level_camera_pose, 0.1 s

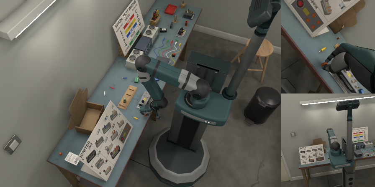R 27 1582 917, 3 99 10, -97 0 23, 2, tips 15 35 125, 16 59 126, 7 44 68. Base. Camera 1614, 0 82 57, 100 0 0
R507895479503599510403500523002t500500500i500500500m500500500 B500500500

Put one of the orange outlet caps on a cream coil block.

R507888482503599510404500526000t501506498i501493498m500500498
